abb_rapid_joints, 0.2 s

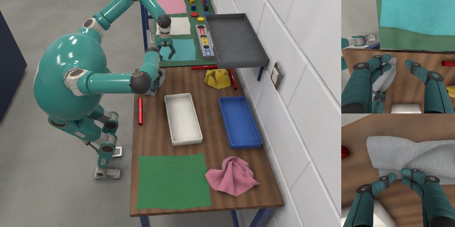R joints 128 56 -90 117 102 -77 10, 426 -69 15, 0 0 -100, 25 97 0, 11, tips 0 -14 143, 12 14 145, -12 14 145. L joints 143 64 -105 104 -65 77 62, 497 139 78, 0 0 -100, 100 0 0, 29, tips 0 24 146, 12 -23 147, -12 -22 146. Torso joints 367. Base. Camera 460 -1210 1045, 3 68 -74, 100 -6 -1
T_ROB_R: MoveAbsJ [128.3,56.4,-90.1,117.0,102.2,-77.3,10.2], vmax, fine, tool0;
T_ROB_R: g_MoveTo 10.9;
T_ROB_R: Set_thumb [0.0,-13.7,142.9];
T_ROB_R: Set_index [11.5,14.5,144.7];
T_ROB_R: Set_middle [-11.5,14.0,144.6];
T_ROB_L: MoveAbsJ [142.6,64.3,-104.8,104.3,-65.2,76.8,61.9], vmax, fine, tool0;
T_ROB_L: g_MoveTo 29.2;
T_ROB_L: Set_thumb [0.0,23.9,145.5];
T_ROB_L: Set_index [11.5,-22.5,146.6];
T_ROB_L: Set_middle [-11.5,-22.4,146.5];
Set_torso [366.8];
Set_base [0.0,0.0,0.0];

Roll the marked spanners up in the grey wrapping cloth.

T_ROB_R: MoveAbsJ [128.3,56.0,-90.1,116.7,102.3,-77.3,10.3], vmax, fine, tool0;
T_ROB_R: g_MoveTo 7.5;
T_ROB_R: Set_thumb [0.0,-9.7,142.9];
T_ROB_R: Set_index [11.5,11.5,144.7];
T_ROB_R: Set_middle [-11.5,12.1,144.6];
T_ROB_L: Set_thumb [0.0,24.0,145.5];
T_ROB_L: Set_index [11.5,-22.4,146.5];
T_ROB_L: Set_middle [-11.5,-21.8,146.4];
